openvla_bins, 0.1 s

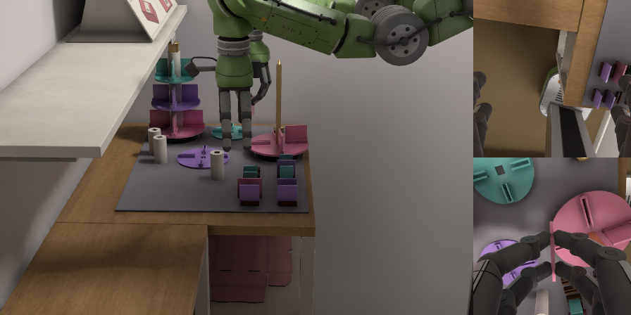R 38 -151 1929, 1 96 29, 96 6 -25, 0, tips 18 -7 146, 18 8 147, -18 8 146, -18 -6 146. L -3 -52 1436, 1 93 38, -6 -38 93, 126, tips 18 74 147, 18 -74 147, -18 -74 147, -18 74 147. Base. Camera 721, -1 -93 -37

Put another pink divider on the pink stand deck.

141 134 132 128 112 121 0 128 128 128 128 128 128 128 128 128 128 128 128 128 128 128 128 128 128 255 128 128 128 128 128 128 128 128 128 128 128 128 128 128 128
